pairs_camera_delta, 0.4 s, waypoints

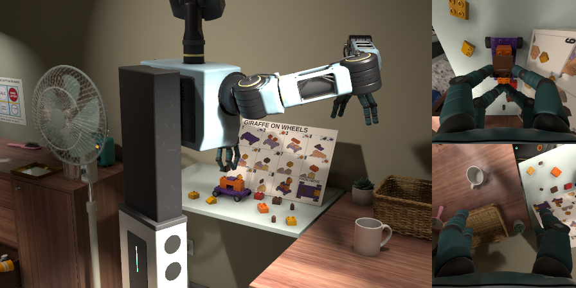R 436 -86 1600, 0 97 26, -64 -20 75, 112, tips 19 -66 131, 19 66 131, -19 66 131, -19 -66 131. L 54 87 1980, 9 98 20, 54 -22 81, 25, tips 19 18 130, 19 -23 131, -19 -5 130, -19 5 131. Base. Camera 721, 0 -97 -26

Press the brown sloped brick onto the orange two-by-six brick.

R: position x=+0 y=+0 z=+0 rotation rx=+0.0 ry=+0.0 rz=-0.1 | L: position x=+0 y=+15 z=+6 rotation rx=-0.5 ry=-0.5 rz=+0.1 grip=-15 thumb thumb_x=+0 thumb_y=-24 thumb_z=-12 index index_x=+0 index_y=+41 index_z=-24 middle middle_x=+0 middle_y=+34 middle_z=-28 ring ring_x=+0 ring_y=-35 ring_z=-29 | base forward=+0 left=+0 turn_left=+0.0
